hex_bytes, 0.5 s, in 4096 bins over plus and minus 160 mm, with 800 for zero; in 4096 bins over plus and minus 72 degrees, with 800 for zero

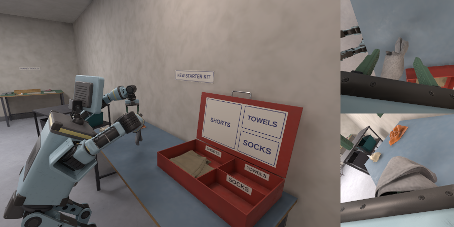R -296 469 1342, -21 38 90, 92 38 5, 4. L -316 383 1407, 1 100 0, 95 -1 31, 75. Base. Camera 1561, 0 26 97, 100 -1 0

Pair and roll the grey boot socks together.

7FC7EF80580D7F47E3FF4800800800800800800516800800800
